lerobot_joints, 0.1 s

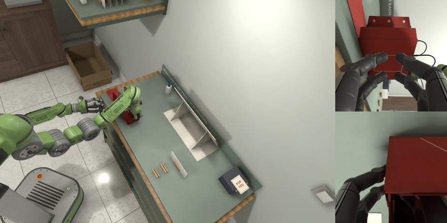R joints 27 36 26 52 51 -137 -32, 602 -472 892, 9 -6 -99, 56 83 0, 0, tips 18 -6 145, 18 5 146, -18 5 146, -18 -8 146. L joints -33 -8 55 35 117 -26 74, 581 -240 903, 59 -81 0, 0 0 100, 10, tips 19 13 147, 18 -13 147, -18 -13 147, -18 13 147. Torso joints 650. Base. Camera -148 -765 2108, 58 7 -81, 33 -93 15
{"right_j1.pos": 27.5, "right_j2.pos": 36.2, "right_j3.pos": 25.7, "right_j4.pos": 51.7, "right_j5.pos": 50.8, "right_j6.pos": -136.6, "right_j7.pos": -32.0, "right_grip.pos": 0, "right_thumb_x.pos": 18.4, "right_thumb_y.pos": -5.8, "right_thumb_z.pos": 145.2, "right_index_x.pos": 18.4, "right_index_y.pos": 5.3, "right_index_z.pos": 145.8, "right_middle_x.pos": -18.4, "right_middle_y.pos": 4.7, "right_middle_z.pos": 145.6, "right_ring_x.pos": -18.4, "right_ring_y.pos": -8.0, "right_ring_z.pos": 146.1, "left_j1.pos": -33.5, "left_j2.pos": -7.9, "left_j3.pos": 55.3, "left_j4.pos": 34.6, "left_j5.pos": 117.4, "left_j6.pos": -25.6, "left_j7.pos": 74.1, "left_grip.pos": 8, "left_thumb_x.pos": 18.7, "left_thumb_y.pos": 13.2, "left_thumb_z.pos": 146.7, "left_index_x.pos": 18.4, "left_index_y.pos": -13.1, "left_index_z.pos": 146.9, "left_middle_x.pos": -18.4, "left_middle_y.pos": -13.5, "left_middle_z.pos": 146.9, "left_ring_x.pos": -18.4, "left_ring_y.pos": 13.2, "left_ring_z.pos": 146.7, "t1.pos": 650.3, "forward.pos": 0.0, "left.pos": 0.0, "turn_left.pos": 0.0}

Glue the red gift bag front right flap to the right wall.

{"right_j1.pos": 29.3, "right_j2.pos": 41.0, "right_j3.pos": 20.8, "right_j4.pos": 50.2, "right_j5.pos": 50.0, "right_j6.pos": -132.9, "right_j7.pos": -46.7, "right_grip.pos": 0, "right_thumb_x.pos": 18.4, "right_thumb_y.pos": 13.0, "right_thumb_z.pos": 134.0, "right_index_x.pos": 18.4, "right_index_y.pos": -24.9, "right_index_z.pos": 126.2, "right_middle_x.pos": -18.4, "right_middle_y.pos": -25.0, "right_middle_z.pos": 125.5, "right_ring_x.pos": -18.4, "right_ring_y.pos": 22.1, "right_ring_z.pos": 128.9, "left_j1.pos": -33.5, "left_j2.pos": -7.9, "left_j3.pos": 55.2, "left_j4.pos": 34.7, "left_j5.pos": 117.4, "left_j6.pos": -25.6, "left_j7.pos": 74.1, "left_grip.pos": 8, "left_thumb_x.pos": 18.7, "left_thumb_y.pos": 13.4, "left_thumb_z.pos": 146.7, "left_index_x.pos": 18.4, "left_index_y.pos": -13.1, "left_index_z.pos": 147.1, "left_middle_x.pos": -18.4, "left_middle_y.pos": -13.2, "left_middle_z.pos": 146.9, "left_ring_x.pos": -18.4, "left_ring_y.pos": 13.6, "left_ring_z.pos": 146.8, "t1.pos": 650.4, "forward.pos": 0.1, "left.pos": 0.0, "turn_left.pos": 0.0}
